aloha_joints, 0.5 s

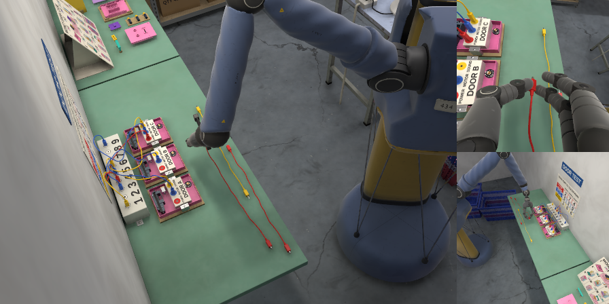R joints -16 134 -50 116 -56 13 -16, 152 -875 103, -59 -25 -77, -46 88 6, 9, tips 0 -11 172, 15 26 178, -15 14 178. Torso joints 608. Base. Camera 1211 -521 1375, -61 -15 -78, -14 99 -8
[-0.275, 2.335, -0.867, 2.024, -0.974, 0.219, -0.287, 0.06, 0.000, -0.011, 0.172, 0.015, 0.026, 0.178, -0.015, 0.014, 0.178, 0.608, 0.000, 0.000, 0.000]

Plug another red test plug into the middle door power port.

[0.049, 2.367, -1.074, 1.963, -0.797, 0.323, -0.132, 0.00, 0.000, -0.001, 0.167, 0.015, 0.027, 0.178, -0.014, -0.005, 0.169, 0.608, 0.000, 0.000, 0.000]
